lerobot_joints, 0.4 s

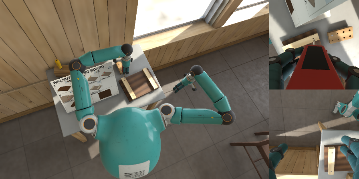R joints 104 136 -59 132 122 -93 -84, 282 -411 236, 0 0 -100, -34 94 0, 110, tips 0 -64 146, 12 63 146, -12 63 147. L joints 138 41 -81 91 -67 91 76, 462 -27 236, 1 0 -100, 100 -7 1, 35, tips 0 27 145, 12 -26 146, -12 -26 146. Torso joints 374. Base. Camera -142 99 1359, 36 -14 -92, -14 -99 9
{"right_j1.pos": 103.5, "right_j2.pos": 135.5, "right_j3.pos": -58.9, "right_j4.pos": 132.1, "right_j5.pos": 122.1, "right_j6.pos": -93.4, "right_j7.pos": -83.5, "right_grip.pos": 87, "right_thumb_x.pos": 0.0, "right_thumb_y.pos": -64.2, "right_thumb_z.pos": 145.9, "right_index_x.pos": 11.5, "right_index_y.pos": 63.2, "right_index_z.pos": 146.4, "right_middle_x.pos": -11.5, "right_middle_y.pos": 62.6, "right_middle_z.pos": 147.0, "left_j1.pos": 137.6, "left_j2.pos": 40.8, "left_j3.pos": -80.7, "left_j4.pos": 91.0, "left_j5.pos": -67.1, "left_j6.pos": 91.3, "left_j7.pos": 76.4, "left_grip.pos": 28, "left_thumb_x.pos": 0.0, "left_thumb_y.pos": 26.7, "left_thumb_z.pos": 144.7, "left_index_x.pos": 11.5, "left_index_y.pos": -25.8, "left_index_z.pos": 146.1, "left_middle_x.pos": -11.5, "left_middle_y.pos": -25.8, "left_middle_z.pos": 146.1, "t1.pos": 373.5, "forward.pos": 0.0, "left.pos": 0.0, "turn_left.pos": 0.0}

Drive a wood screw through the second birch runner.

{"right_j1.pos": 103.6, "right_j2.pos": 135.6, "right_j3.pos": -58.7, "right_j4.pos": 132.1, "right_j5.pos": 122.3, "right_j6.pos": -93.6, "right_j7.pos": -83.5, "right_grip.pos": 87, "right_thumb_x.pos": 0.0, "right_thumb_y.pos": -64.3, "right_thumb_z.pos": 145.9, "right_index_x.pos": 11.5, "right_index_y.pos": 62.9, "right_index_z.pos": 147.2, "right_middle_x.pos": -11.5, "right_middle_y.pos": 63.0, "right_middle_z.pos": 146.9, "left_j1.pos": 137.5, "left_j2.pos": 40.8, "left_j3.pos": -81.7, "left_j4.pos": 92.3, "left_j5.pos": -67.0, "left_j6.pos": 90.0, "left_j7.pos": 77.3, "left_grip.pos": 16, "left_thumb_x.pos": 0.0, "left_thumb_y.pos": -5.6, "left_thumb_z.pos": 130.8, "left_index_x.pos": 11.5, "left_index_y.pos": 0.0, "left_index_z.pos": 137.1, "left_middle_x.pos": -11.5, "left_middle_y.pos": 0.0, "left_middle_z.pos": 137.2, "t1.pos": 372.4, "forward.pos": -0.1, "left.pos": 0.1, "turn_left.pos": 0.0}
